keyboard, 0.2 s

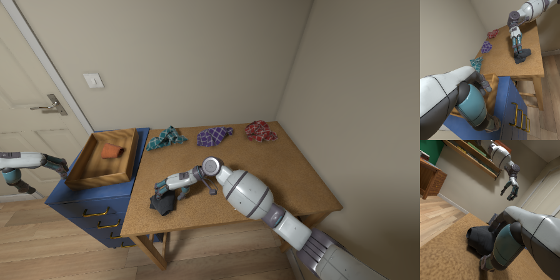R -181 665 370, -43 90 -7, -89 -44 -14, 73, tips 21 12 153, 30 105 155, 6 105 155. L -607 503 339, -2 100 -1, -71 -2 -70, 74, tips 21 -11 153, 30 -105 155, 6 -105 155. Base. Head -6 41. Camera 1506, 0 66 75, 100 0 0

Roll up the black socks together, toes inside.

R> a1 w1 z2
